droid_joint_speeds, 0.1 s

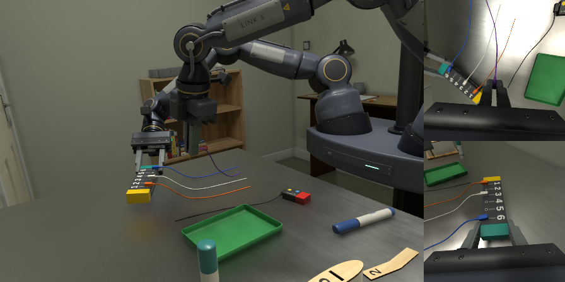R joints 25 60 6 59 37 58 65, 661 -246 45, 34 74 -59, 92 -38 5, 50. L joints -23 60 5 55 -14 66 42, 598 -61 139, 6 -21 -98, -20 96 -22, 8. Torso joints 538. Camera 810 555 329, -38 -89 -27, -91 41 -9

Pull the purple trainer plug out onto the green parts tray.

[0.03, 0.25, -0.01, -0.33, 0.00, 0.15, 0.07, 0.64, 0.57, -0.21, 0.01, 0.37, 0.41, -0.08, 0.20, 1.00, 0.000]
